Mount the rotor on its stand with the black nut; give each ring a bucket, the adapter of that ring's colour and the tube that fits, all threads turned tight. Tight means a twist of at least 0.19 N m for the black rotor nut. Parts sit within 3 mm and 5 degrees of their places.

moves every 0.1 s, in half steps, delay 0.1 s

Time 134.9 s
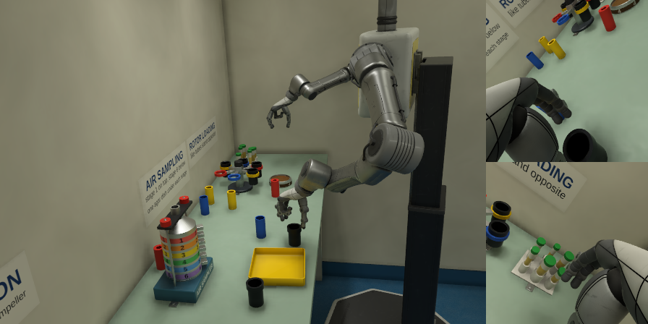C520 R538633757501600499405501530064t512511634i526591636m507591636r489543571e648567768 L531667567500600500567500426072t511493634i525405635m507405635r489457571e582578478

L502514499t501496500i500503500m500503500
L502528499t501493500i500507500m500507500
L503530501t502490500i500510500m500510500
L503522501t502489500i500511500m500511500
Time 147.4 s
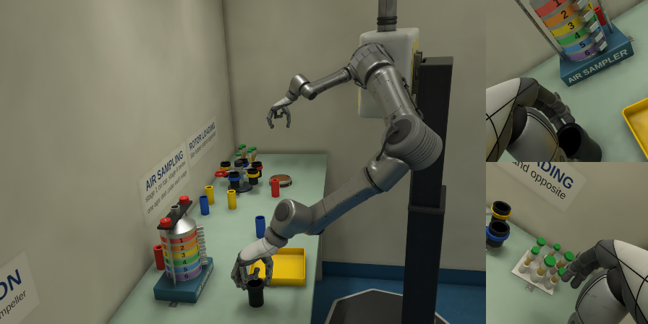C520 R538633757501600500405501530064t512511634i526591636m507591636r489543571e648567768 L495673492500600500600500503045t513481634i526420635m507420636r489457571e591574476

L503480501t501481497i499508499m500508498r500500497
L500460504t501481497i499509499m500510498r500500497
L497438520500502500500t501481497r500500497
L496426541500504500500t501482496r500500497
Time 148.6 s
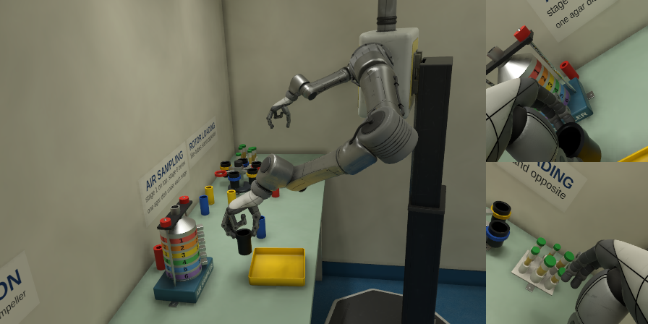C520 R538633757501600500405501530064t512511634i526591636m507591636r489543571e648567768 L488654532500600499600500491042t514479634i526421635m507420636r489455561e577568475

L483488613502510499500t500482496
L483488613500510500500t500482496
L483486613501510502500t500482496e434552546
L483486613503510501500t500482496
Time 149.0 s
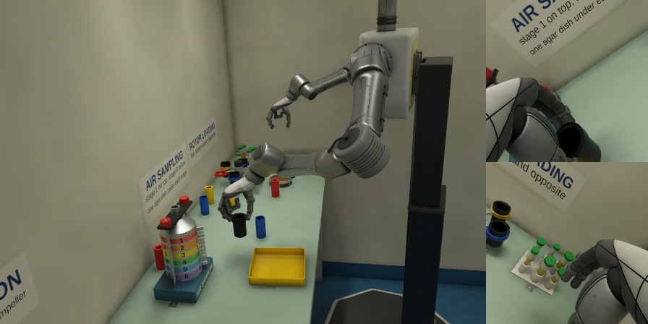C520 R538633757501600500405501530064t512511634i526591636m507591636r489543571e648567768 L484652556500600499599500484042t514479634i526421635m507420636r488453560e565579482

L485486612502510499500t500482496
L486488614500510500500t500482496
L483486613500510500500t500482496
L483488613502510499500t500482496
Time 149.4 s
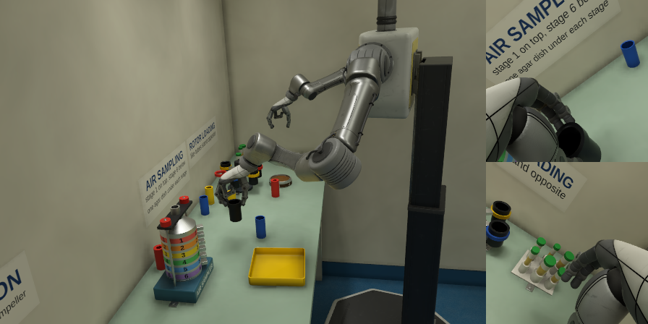C520 R538633757501600500405501530064t512511634i526591636m507591636r489543571e648567768 L481650579500600499597500477042t514479634i526421635m507420636r488453560e552591494

L483486613502510499500t500482496
L483486613501510502500t500482496e436538586
L485486612501510502500t500482496
L485488612501510502500t500482496
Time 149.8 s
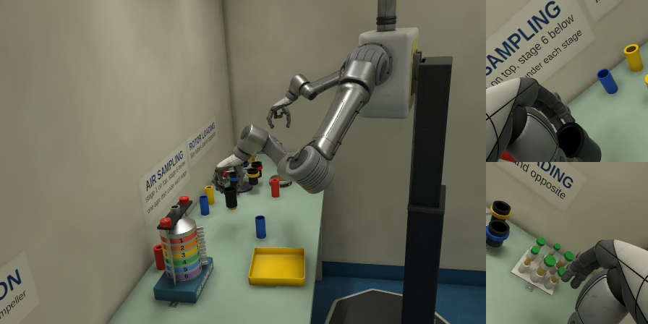C520 R538633757501600500405501530064t512511634i526591636m507591636r489543571e648567768 L477647603500600500596500470042t514479634i526421635m507420636r488453560e539600511

L485486612500510500500t499482496
L482486611502510499500t499482496
L482486611503510501500t499482496
L484488610501510502500t499482496e456504601
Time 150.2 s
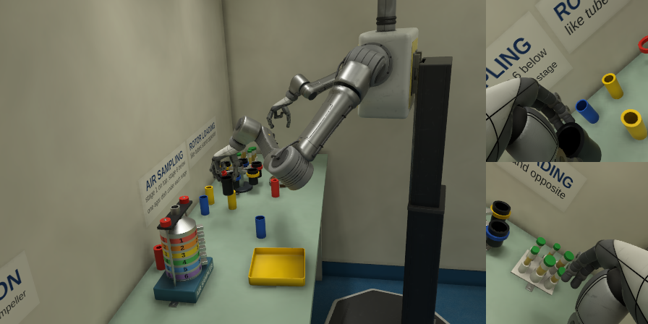C520 R538633758501600500405501530064t512511634i526591636m507591636r489543571e648567768 L473645627501600500593499464042t514479634i526421635m507420636r488453560e528606531

L485488612501510502500t499482496e458496601
L484486610501510502500t499482496e463494601
L484486610503510501500t499482496e468492603
L484488610502510499500t499482496e474488604
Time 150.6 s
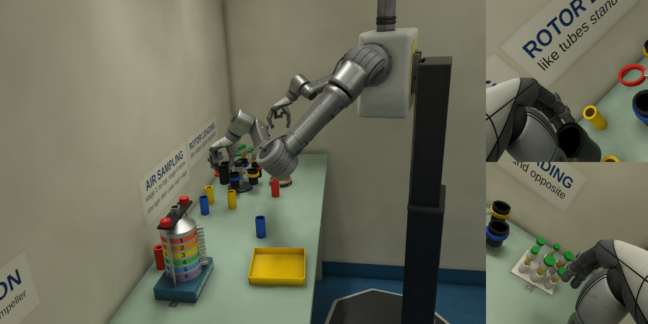C520 R538633758501600499405501530064t512511634i526591636m507591636r489543571e648567768 L469643650500600499590500457042t514479634i526421635m507420636r488453560e519606552

L484486610502508499500t499482496e477480607
L484488610501508502500t499482496e482476607
L484490610501510502500t499482496
L482496607503510501500t499482496
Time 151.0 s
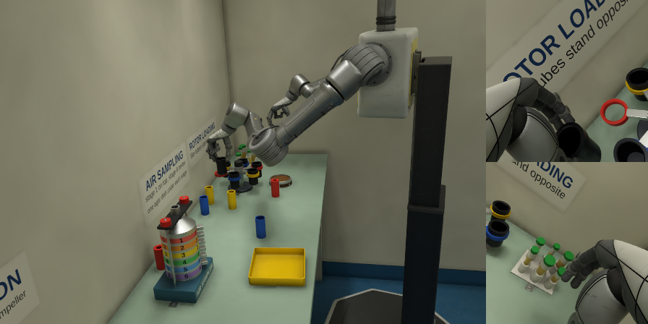C520 R538633758501600499405501530064t512511634i526591636m507591636r489543571e649567768 L466641674500600499587499451042t514479634i526421635m507420636r488453560e515602574

L483506597503508501500t499482496
L488518580503506501500t499482496
L493526550t498482496
L496528521t498482496
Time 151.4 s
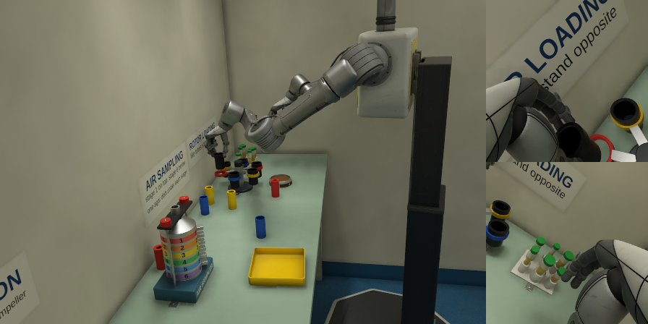C520 R538633758501600499405501530064t512511634i526591636m507591636r489543571e649567768 L462644694501600499584499446042t514479634i526421635m507420636r488453560e514597594

L498518501t498482496
Lt498482496
L503498496501500502500t498482496
Lt498482496
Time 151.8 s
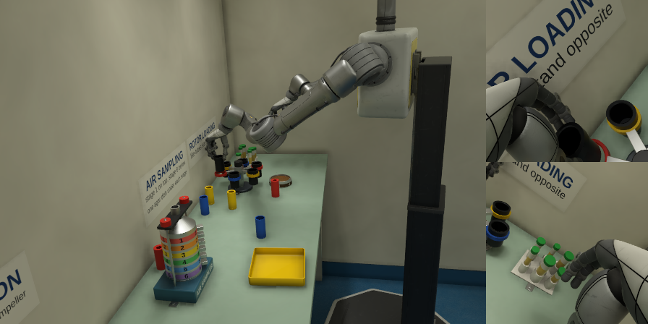C520 R538633757501600499405501530064t512511634i526591636m507591636r489543571e649567768 L462647695500600500584500446042t514479634i526421635m507420636r488453560e516597598

Lt498482496
L503502496t498482496
L503506496t498482496
L503510496t498482496
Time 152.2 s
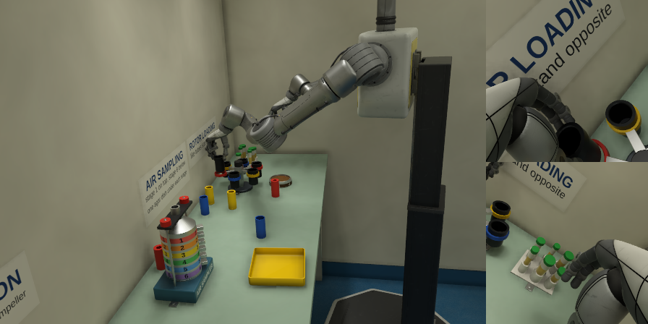C520 R538633758501600499405501530064t512511634i526591636m507591636r489543571e649567768 L462648695500600500584500446042t514479634i526421635m507420636r488453560e516597598

L503516496t498482496
L502524495t498482496
L502534495t498482496
L502542495503500501500t498482496
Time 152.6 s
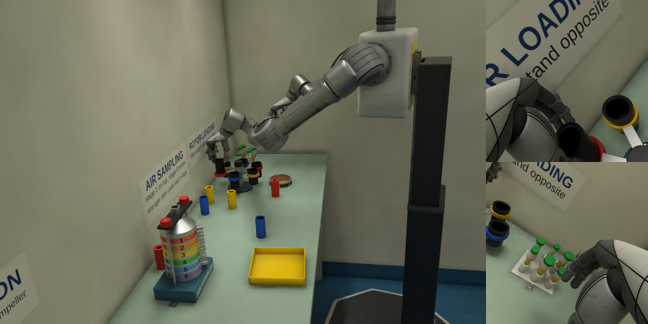C520 R538633758501600499405501530064t512511634i526591636m507591636r489543571e649567768 L462652695500600500584500446042t514479634i526421635m507420636r488453560e517599598

L503544496t498482496e511510508
L503540496503500501500t497482496e509508508
L503532496503500501500t497482496e509506508
L503518496t497482496
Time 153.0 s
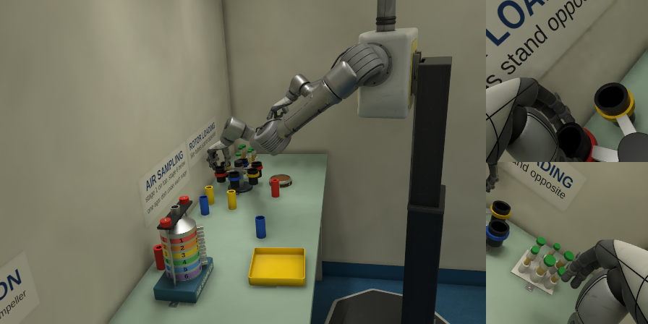C520 R538633758501600499405501530064t512511634i526591636m507591636r489543571e649567768 L462661695500600501584501446042t514479634i526421635m507420635r488453560e520601599

Lt497482496
Lt497482496
Lt497482496
Lt498486498i500506499m500507498
Lt499495500i500502500m500502500
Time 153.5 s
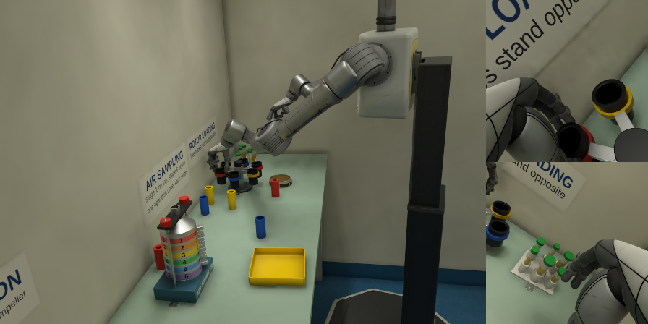C520 R538633758501600499405501530064t512511634i526591636m507591636r489543571e649567768 L462663695499600502584501446042t514480634i526421635m507420635r488453560e521602599

L503496496t500501500i500499500m500499500
L503494496
L501490497i500499500m500499500
L503478496t500501500i500499500m500499500
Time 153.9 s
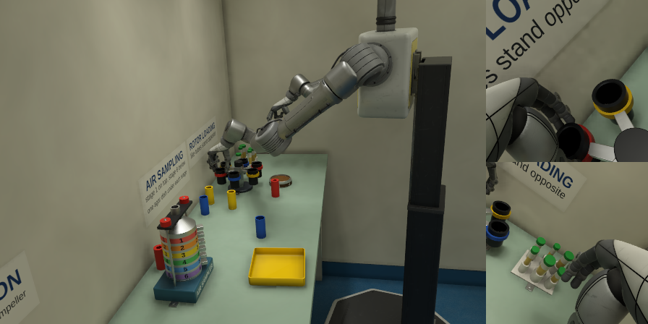C520 R538633758501600499405501530064t512511634i526591636m507591636r489543571e649567768 L463663695500600502584501446046t513482634i526420636m507419636r488453560e520602599

L507466492t500502500i500497500m500497500
L527464475500504500500t499506500i500493500m500493500r500502503
L550468458500510500500t499505500r501503507
L569478443500514500500t500503500r501503507
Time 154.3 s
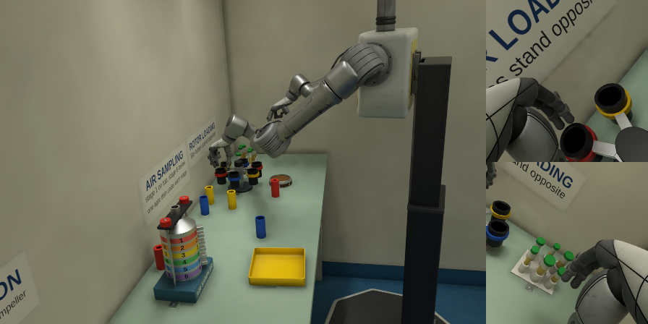C520 R538633758501600499405501530064t512511634i526591636m507591636r489543571e649567768 L466657692499600502583502445055t513485634i526415636m507414636r489454562e519602595

L578488435499516498500r500501507e501524417
L586494436499518498500e505520419
L589496443497520499500r500500503
L597496452497520499500
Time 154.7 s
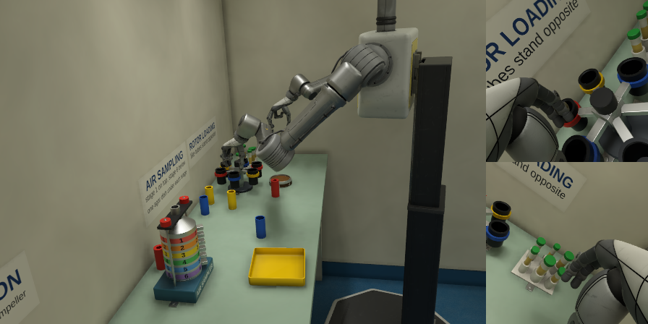C520 R538633757501600499405501530064t512511634i526591636m507591636r489543571e649567768 L482654680499600502576502436058t512487634i526413636m507411636r489456570e520608577

L602496461499518498500
L602496470499518498500r500500501
L605500478499520498500e518514474
L604508485497520499500e518516483
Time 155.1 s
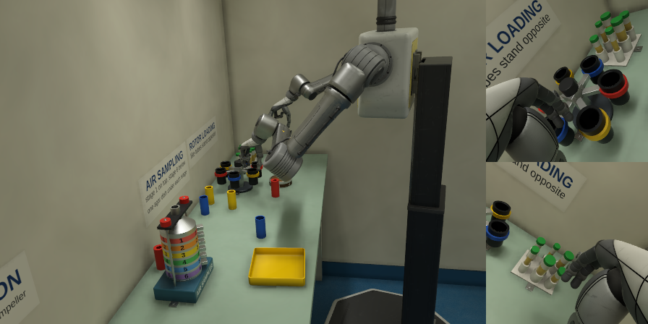C520 R538633758501600499405501530064t512511634i526591636m507591636r489543571e649567768 L502653673499600501567502426059t512487634i526413636m507411636r489456571e525613566

L600522490499518498500e524520489
L578538493499516498500
L554550495499514498500
L529548495
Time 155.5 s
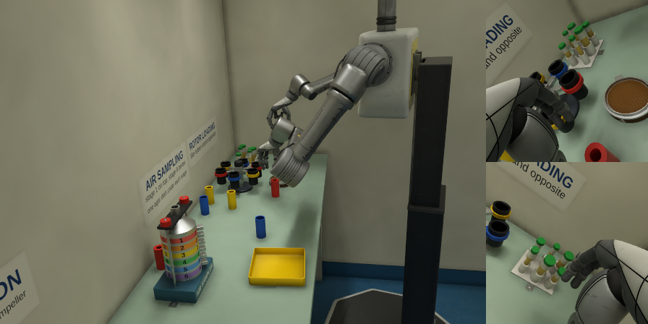C520 R538633758501600499405501530064t512511634i526591636m507591636r489543571e648567768 L520659671499600501558501418059t512487634i526413636m507411636r489456571e530617562

L511534496
L503518496
hold
hold
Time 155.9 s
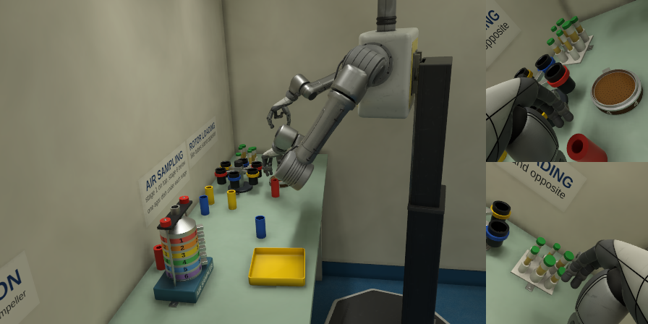C520 R538633758501600499405501530064t512511634i526591636m507591636r489543571e648567768 L523665671500600500556501417059t512487634i526413636m507411636r489456571e533619561

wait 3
L500498496
hold
L500498496
hold
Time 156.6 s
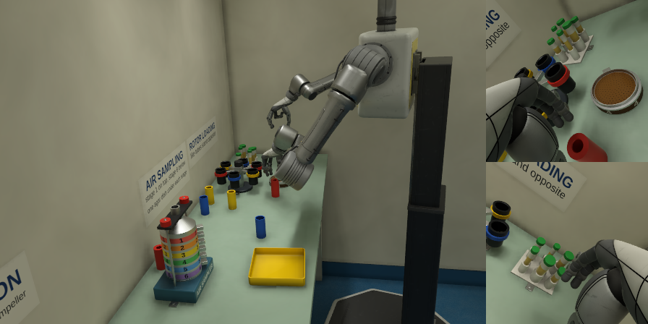C520 R538633758501600499405501530064t512511634i526591636m507591636r489543571e648567768 L523665671500600500556501417059t512487634i526413636m507411636r489456571e533619561

hold
L502514499t500498500i500502500m500502500
L502528499t501495500i500505500m500506500
L502530499t501491500i500509500m500509500
L501520497500500500500t502490501i500510500m500511500
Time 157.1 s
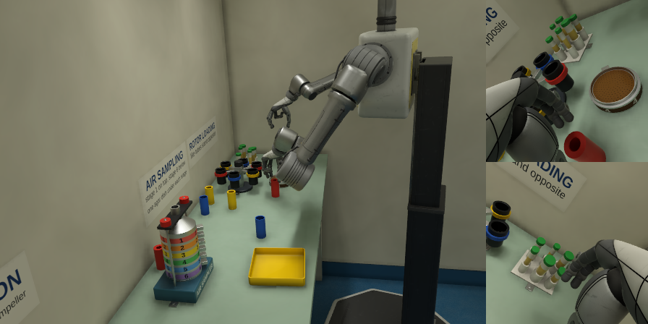C520 R538633758501600499405501530064t512511634i526591636m507591636r489543571e648567768 L523668671500600500556500417055t513485634i526414636m507414636r489456571e534620561

Lt502489501i500511500m500511500
L501502497t502490500i500506500m500506500
Lt501496500i500506500m500506500
Lt500497499i499503499m500502499
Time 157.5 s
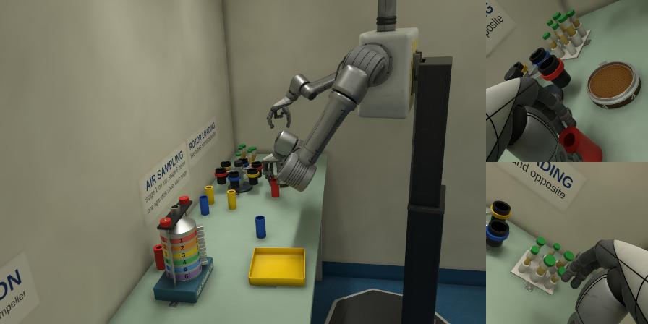C520 R538633758501600499405501530064t512511634i526591636m507591636r489543571e648567768 L523671671500600500556500417031t515473635i526426636m507426636r489456571e535621561

Lt501490497i499506498m500505498r500500498
L501496497t502482495i499508498m500507497r500500497
L502478499t502480495i499509498m500508497r500500497
L500458500t501481495i498510498m499509497r500500497
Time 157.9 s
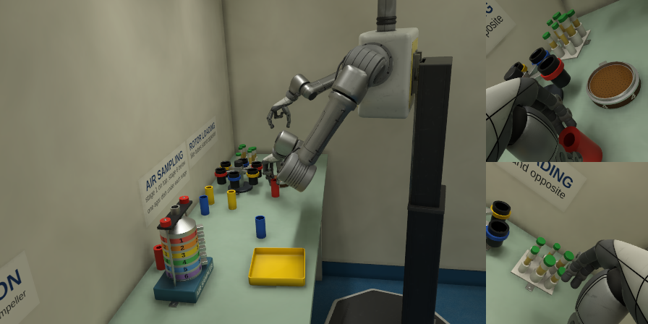C520 R538633758501600499405501530064t512511634i526591636m507591636r489543571e648567768 L523671671500600500556500417029t515472634i526427635m507428635r489456570e535621561

L497432504500502500500t501481495i498511497r500500497e467478511
L494412510t501482495r500500497e457470522
L486402528t501481495r500500497e452464541
L477402545500502500500t501481495r500499497
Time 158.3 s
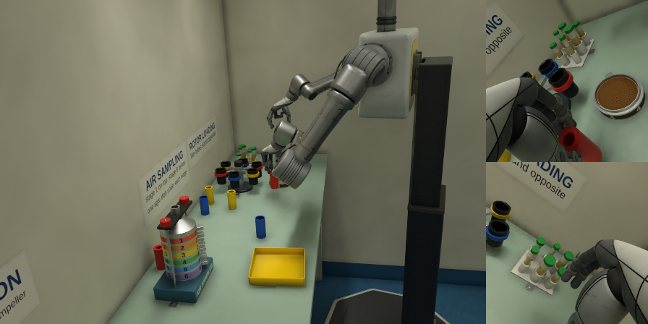C520 R538633758501600499405501530064t512511634i526591636m507591636r489543571e648567768 L522659672500600500555500417028t515472634i526428636m506428635r489456566e530617563

L467414567t501481495r500499497
L460432580500502500500t501481495r500499497
L454450590500502500500t501481495
L452464594500502500500t501481495r500499498
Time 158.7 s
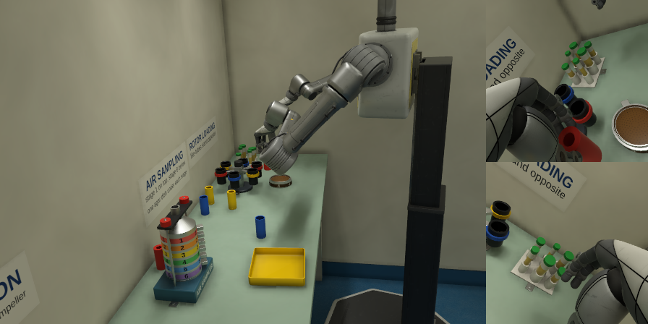C520 R538633758501600499405501530064t512511634i526591636m507591636r489543571e648567768 L515642685500600500554500416028t515472634i526428635m506428635r489455562e521609577

L455484587t501481495
L460500575501502502500t501481495r500499499
L475514549t500481495
L488522523t500481495r500499500
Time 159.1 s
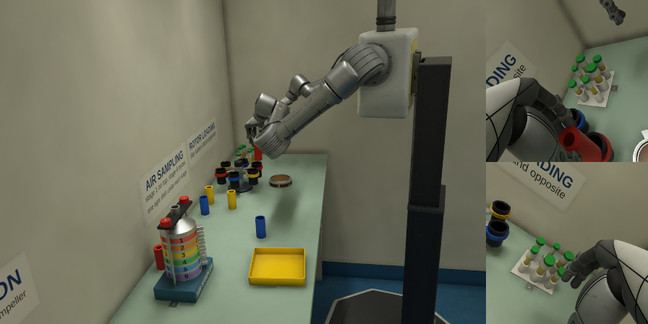C520 R538633758501600499405501530064t512511634i526591636m507591636r489543571e648567768 L506638704501600499553499415028t515472634i526428635m506428635r489454560e519602595

L497518504t500481495
L498508497t500481495
Lt500481495
Lt500481495
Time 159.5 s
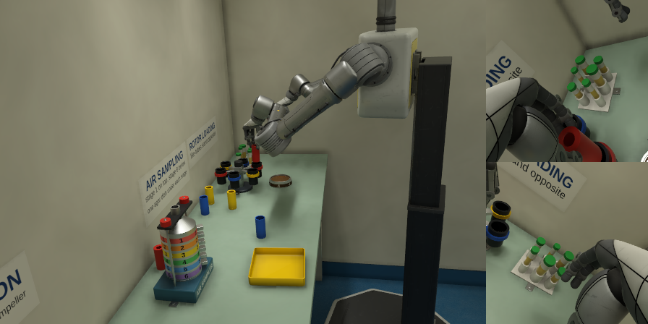C520 R538633758501600499405501530064t512511634i526591636m507591636r489543571e648567768 L504641707500600499553500415028t515472634i526428635m506428635r489453560e520602598

Lt500481495
L503502498t500481495
L505504497t500481495e498498501
L504510495t500481495e500498500
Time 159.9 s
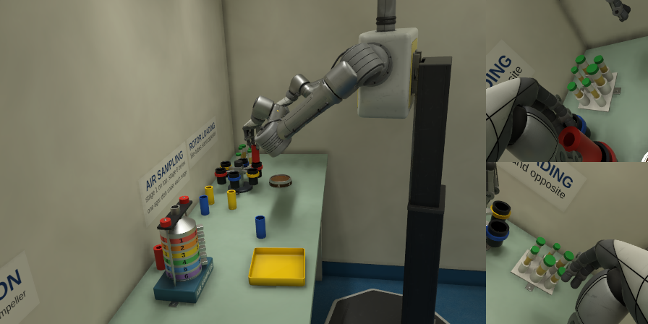C520 R538633758501600499405501530064t512511634i526591636m507591636r489543571e648567768 L504642707500600499553500415028t515472634i526428635m506428635r489453560e520602597

L503512496t500481495
L503522496t499481495
L501528497t499481495
L500534496502500499500t499481495
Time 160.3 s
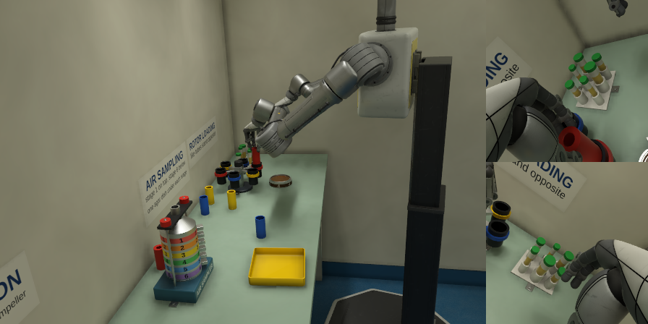C520 R538633758501600499405501530064t512511634i526591636m507591636r489543571e648567768 L505645707500600500553500415028t515472634i526428635m506428635r489453560e521603597

L502538495t499481495
L502542495503500501500t499481495
L502540495t499481495
L503534496503500501500t499481495
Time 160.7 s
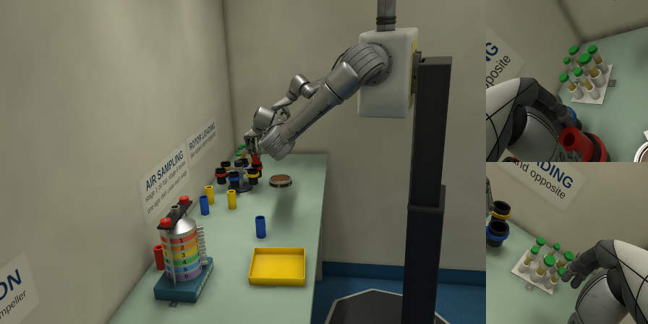C520 R538633758501600499405501530064t512511634i526591636m507591636r489543571e648567768 L504653707500600500553500415028t515472634i526428635m506428635r489453560e523606596

L503526496t499481495
L500514496503500501500t499481495
Lt499481495
Lt498481495
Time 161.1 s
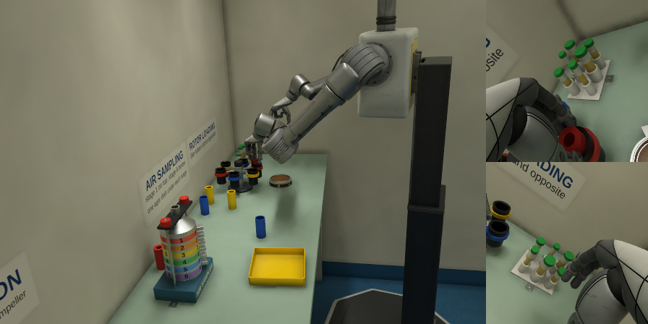C520 R538633758501600499405501530064t512511634i526591636m507591636r489543571e648567768 L505659707500600502553502415028t515472634i526428635m506429635r489453560e526609596

Lt498481495m501507498
L501500497t499486496i499508498m500506498
L501498497t499495499i500503499m500502499
Lt500501500i500499500m499500500
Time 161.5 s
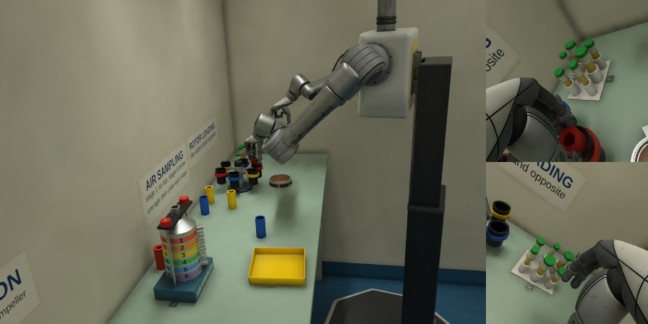C520 R538633758501600499405501530064t512511634i526591636m507591636r489543571e648567768 L505659707499600502553502415028t515472634i526428635m507428635r489453560e526609595

L501494497m500499500
L501490497i500499500m500499500
L501476497t500500499i500499500m500499500
L499460494t500502500i500497500m500497500
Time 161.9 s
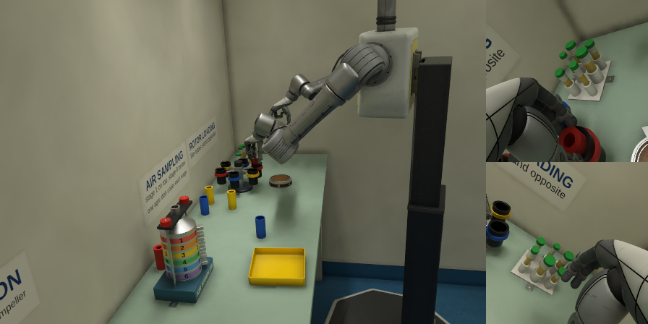C520 R538633758501600499405501530064t512511634i526591636m507591636r489543571e648567768 L504659707500600502553502415031t514474634i526426635m506427635r489453560e525609595

L485444486t499506500i500493500m500493500r500501503e470474492
L467438470t499509500i500491500m500490500r500503506
L441454453t498510500i500490500m500489500r500503507
L424480437499500498500i500493500r500502507
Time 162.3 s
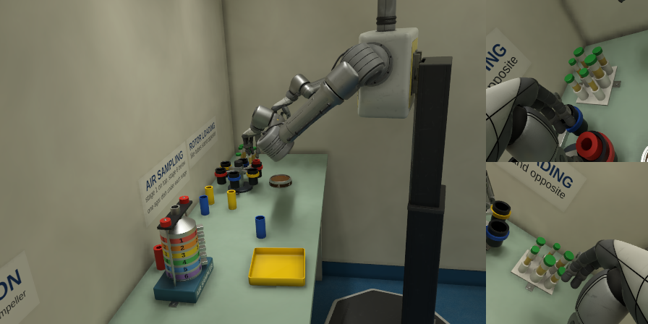C520 R538633758501600499405501530064t512511634i526591636m507591636r489543571e648567768 L501649704499600502553502415043t514479634i526420635m506420635r489455563e520605592

L415502431
L414514429t500501500r500500503
L417520430
L417520430r500500501
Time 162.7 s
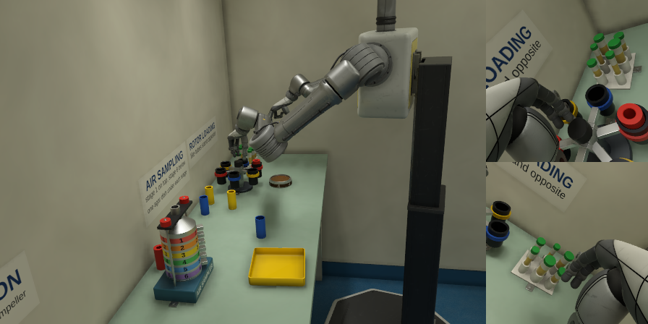C520 R538633757501600499405501530064t512511634i526591636m507591636r489543571e648567768 L484648691500600502553501415057t513486634i526413635m506413635r489457570e514601581

L417522430498500501500e477476460
L417522430
L415526431
L420530435
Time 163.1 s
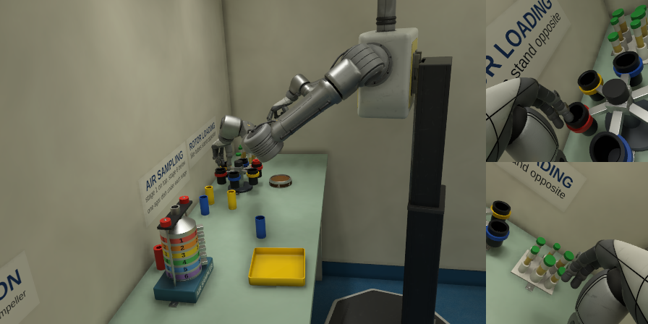C520 R538633758501600499405501530064t512511634i526591636m507591636r489543571e649567768 L467653677500600501553501415057t513486634i526413635m506413635r489457571e510597572

L431536442
L447540454
L470540471
L487532485
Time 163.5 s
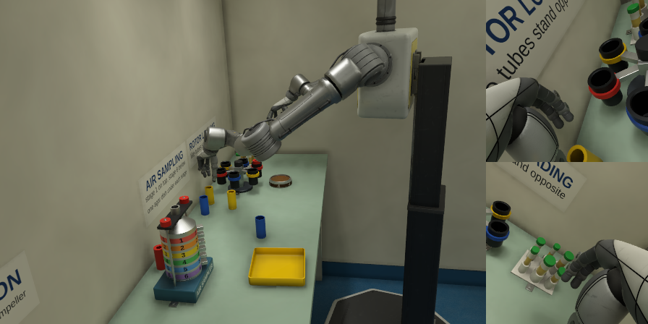C520 R538633758501600499405501530064t512511634i526591636m507591636r489543571e649567768 L452661666500600501553501415057t513486634i526413635m506413635r489457571e509595568

L497518495
hold
hold
hold
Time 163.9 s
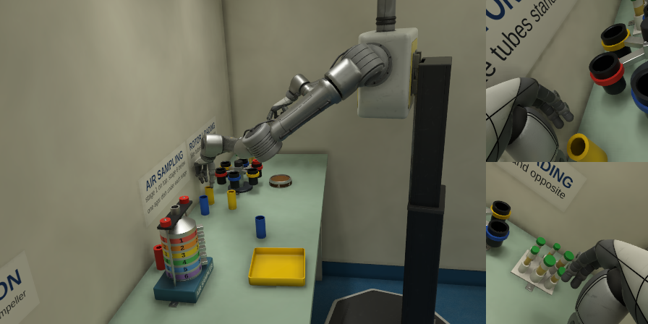C520 R538633758501600499405501530064t512511634i526591636m507591636r489543571e649567768 L450665664500600501553501415057t513486634i526413635m506413635r489457571e510596569

L503498496
hold
L503498496
hold
L503498496
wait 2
L501512497499500498500t500498500i499502500m500502500
L501526497t501495500i499505500m500505500
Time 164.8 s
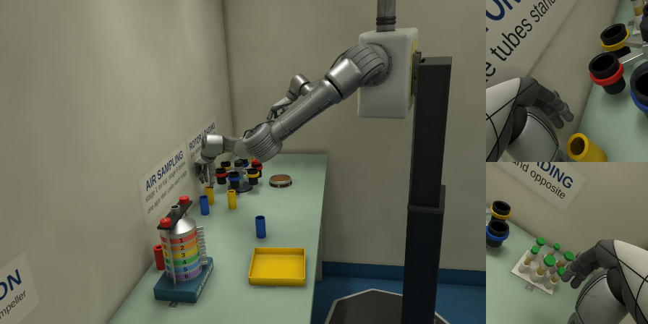C520 R538633758501600499405501530064t512511634i526591636m507591636r489543571e649567768 L450665664500600501553501415057t513486634i526413635m506413635r489457571e510596569

L502528499t501491500i500509500m500508500
L502520499t502490500i500510500m501510500
L501510497t502489500i500511500m501511500
L503502496t502491500i500505500m500505500
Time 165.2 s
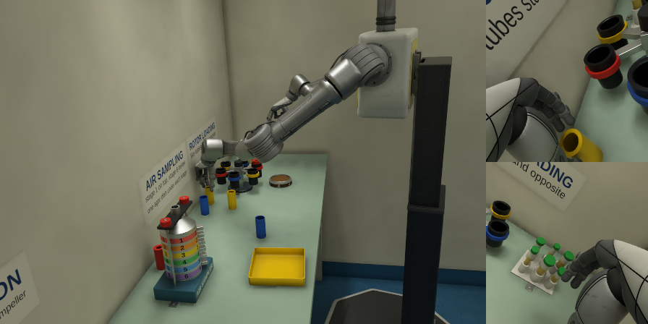C520 R538633758501600499405501530064t512511634i526591636m507591636r489543571e649567768 L450671664501600500553500415041t514478634i526421636m507421635r489457571e511597571

Lt500497500i500505500m500505500
Lt500498499i500502499m500502499
Lt500491497i499506498m500505498r500500498
L502496499t501483495i499508498m499507497r500500497
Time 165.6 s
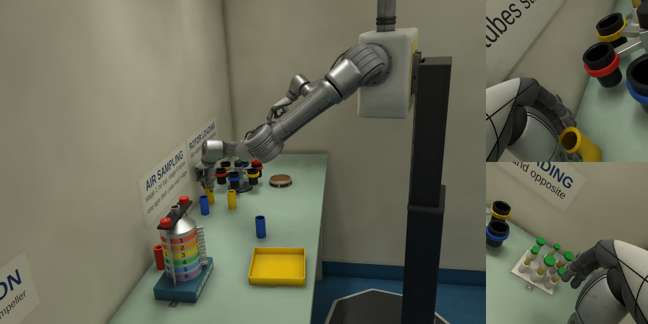C520 R538633758501600499405501530064t512511634i526591636m507591636r489543571e649567768 L450671664501600500553500415031t514474634i526427636m507427636r489457571e511598571

L502482499t501482495i499508498m499507497r500500497
L502464499t501483496i499509498m500508497r500500497
L502440499498498501500t501483496i499510498m500509497r500500497
L505422504t501483496r500500497
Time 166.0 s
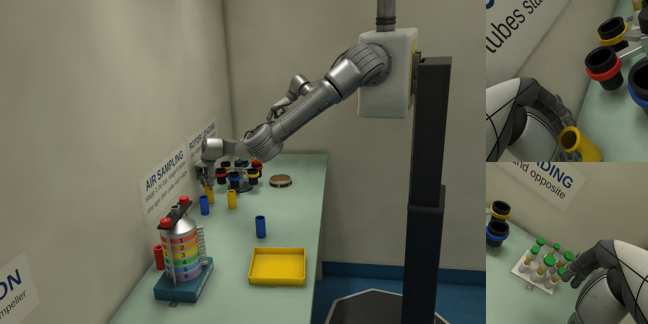C520 R538633758501600499405501530064t512511634i526591636m507591636r489543571e649567768 L450668664500600500553500415028t515472633i526428635m506428635r489457568e510597570

L506408515500496500500t501483496r500499497e477464497
L510404526502494499500t501483496r500499497e476462507
L517412546500494500500t501483496m500508498r500499497
L522424563500494500500t501482496r500499497
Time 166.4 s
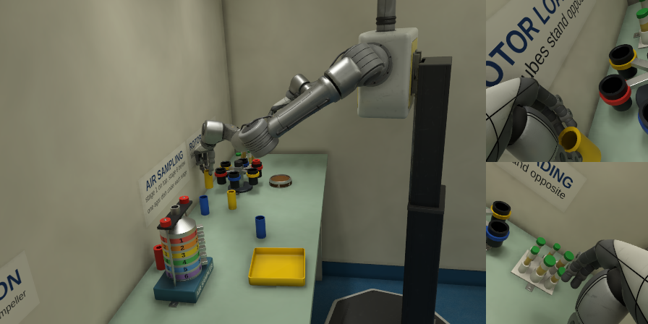C520 R538633758501600499405501530064t512511634i526591636m507591636r489543571e649567768 L451651667500600500555500417028t515472634i526428635m507428635r489456564e506591568

L530446582500494500500t501482495
L533466592500494500500t501482495r500499499
L535484595500494500500t501483495r500498499
L535492595500494500500t501483495
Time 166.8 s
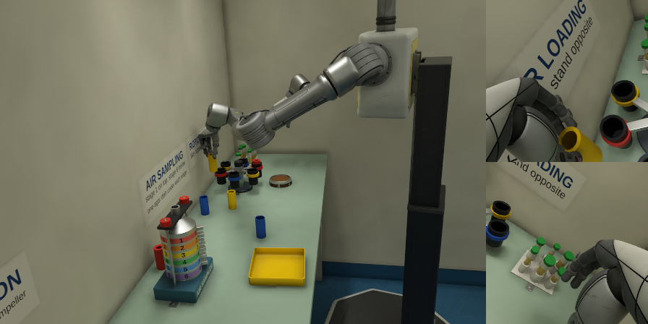C520 R538633758501600499405501530064t512511634i526591636m507591636r489543571e649567768 L456639684500600500559500419028t515472634i526428636m507428635r489455561e505588581

L535498595500494500500t501483495
L534498593501494502500t501483496
L531502584501494502500t501483496e530486593
L526506570t501483496e528484583
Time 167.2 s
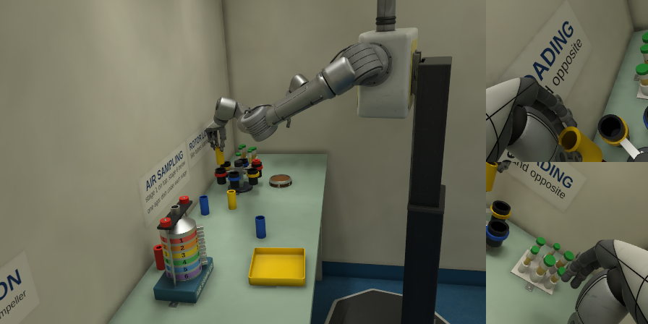C520 R538633758501600499405501530064t512511634i526591636m507591636r489543571e649567768 L463639704501600499563499422028t515472634i526428636m507428635r489453560e510587600

L518508547501496502500t501483496
L512512525t501483495i498509497
L507508508t501483495
L502502499t501483496
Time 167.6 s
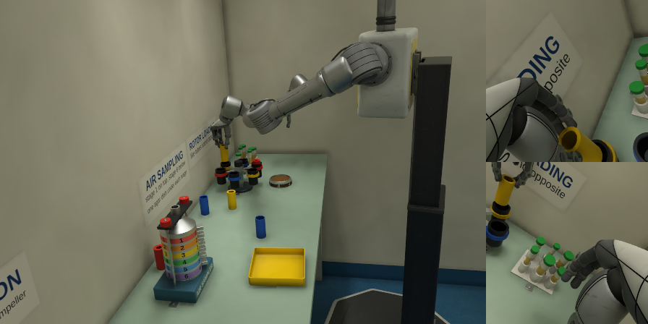C520 R538633758501600499405501530064t512511634i526591636m507591636r489543571e649567768 L467641716500600499565499424028t515472634i526428635m507428635r489453560e515585612

Lt501483496
Lt501483496
Lt501482495
L503502496t501482495
